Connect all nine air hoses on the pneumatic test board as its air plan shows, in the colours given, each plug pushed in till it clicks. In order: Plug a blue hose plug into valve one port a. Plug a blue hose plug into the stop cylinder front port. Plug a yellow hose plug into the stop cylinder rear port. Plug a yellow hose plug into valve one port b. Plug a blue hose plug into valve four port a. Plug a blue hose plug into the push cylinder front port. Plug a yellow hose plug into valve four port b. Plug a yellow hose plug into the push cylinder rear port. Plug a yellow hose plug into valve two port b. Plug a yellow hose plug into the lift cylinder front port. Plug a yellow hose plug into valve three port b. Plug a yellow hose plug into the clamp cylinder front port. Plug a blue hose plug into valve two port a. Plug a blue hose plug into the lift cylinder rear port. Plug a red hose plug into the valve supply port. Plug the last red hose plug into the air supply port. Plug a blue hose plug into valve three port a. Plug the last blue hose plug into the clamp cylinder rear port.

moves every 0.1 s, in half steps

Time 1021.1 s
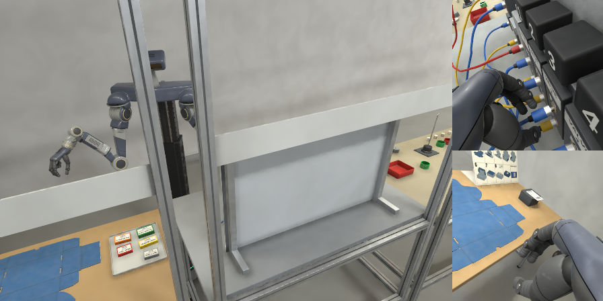C528 R271702585506594468436479426027t515525624i524568625m506568625r490540566l479539559e326720639 L573734561515592464408500461025t514474624i524434625m505434625r490459560l478459554e480700619

Lm501498500l500501502
Lt501494500i500504500m501503500r500501505l501502505
Li500505500
L499496504t500494500i500505500
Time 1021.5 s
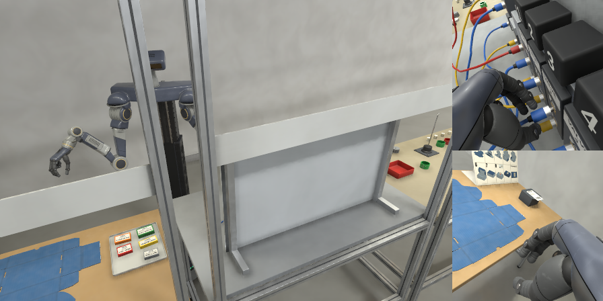C528 R271702585506594468436479426027t515525624i524568625m506568625r490540566l479539559e326720639 L573734561515592464408500461017t515469624i524437625m506437625r490460565l478461559e480700619

Lt500496500i500505500m500504500
Lt500501500i500505500m500504501
Lt500501500i500506500
Li500501500m500505500
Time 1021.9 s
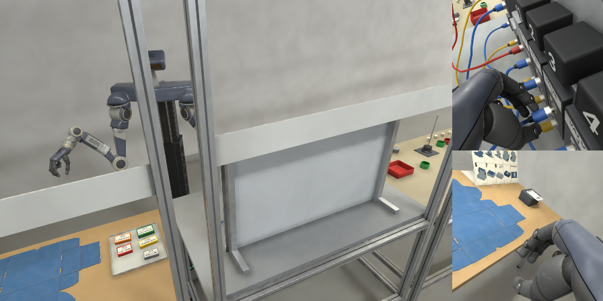C528 R271702585506594468436479426027t515525624i524568625m506568625r490540566l479539559e326720639 L573733561515592464408500461014t515470625i524442626m506441626r490460566l479461559e480700619

Lm500506500
Lm500506500
Lm500505500
Lt501492498i499505498m500502498
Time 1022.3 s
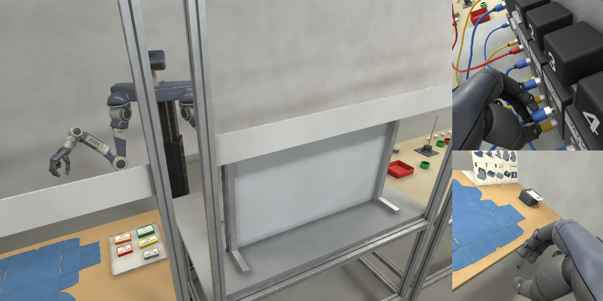C528 R271702585506594468436479426027t515525624i524568625m506568625r490540566l479539559e326720639 L573733561515592464408500461011t515470625i524441626m506447626r490460566l479461559e480700619

Lt502481494i498511496m500507495r500499498l500499498
Lt502475491i497513495m499510494r500500497l501500497
L498498501l501499497
L497496499t503476491i497513495r500500497l501499497
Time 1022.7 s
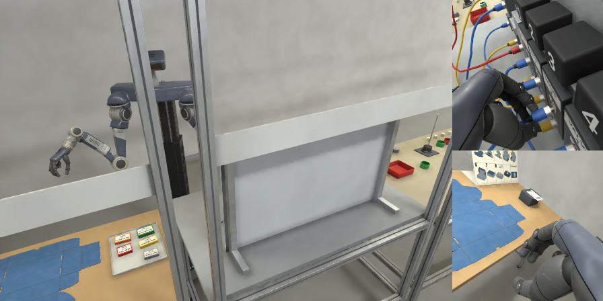C528 R271702585506594468436479426027t515525624i524568625m506568625r490540566l479539559e326720639 L573733561515592464408500461006t514466624i523442625m506448624r490460563l479461556e480700619

L500496494t503478492i498512496r500500497
L502496489l500500498
L506496481t505474490i498514495m500510495r500499497l500500498
L507498476t505471488i497516494m500512494l500499498
